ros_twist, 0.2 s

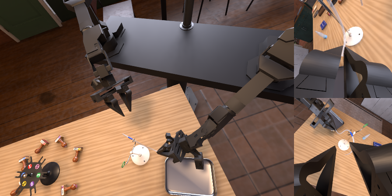R 510 -72 1052, 54 49 -68, 84 -32 43, 30. L 595 70 894, 52 -66 -54, -70 3 -72, 3. Camera 615 123 1495, -35 -28 -90, -33 93 -16

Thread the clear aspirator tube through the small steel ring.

right_twist: {linear: {x: 0.000, y: 0.000, z: 0.000}, angular: {x: 0.00, y: 0.00, z: 0.00}}
right_gripper: {position: 0.030}
left_twist: {linear: {x: 0.003, y: 0.017, z: -0.016}, angular: {x: 0.01, y: 0.01, z: 0.01}}
left_gripper: {position: 0.000}
